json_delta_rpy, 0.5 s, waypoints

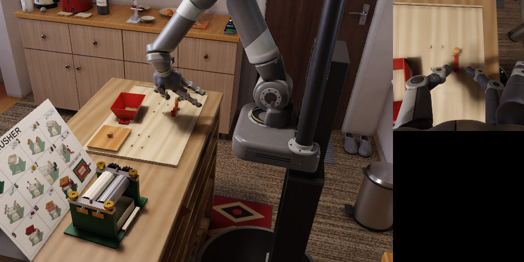R 479 -205 104, -6 -49 -87, -100 4 5, 32, tips 0 -29 176, 30 124 158, 0 26 178, -30 125 157. Base. Camera 36 1229 877, 19 -82 -53, -97 -25 4

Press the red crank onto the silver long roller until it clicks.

{"arm": {"position": {"x": -0.3, "y": -0.2, "z": -10.7}, "rotation": {"roll": -0.7, "pitch": 1.0, "yaw": 1.9}, "thumb": {"thumb_x": 0.0, "thumb_y": 0.1, "thumb_z": 0.1}, "index": {"index_x": 0.0, "index_y": 1.0, "index_z": -0.6}, "middle": {"middle_x": 0.0, "middle_y": 0.2, "middle_z": -0.3}, "ring": {"ring_x": 0.0, "ring_y": 0.9, "ring_z": -0.7}}}
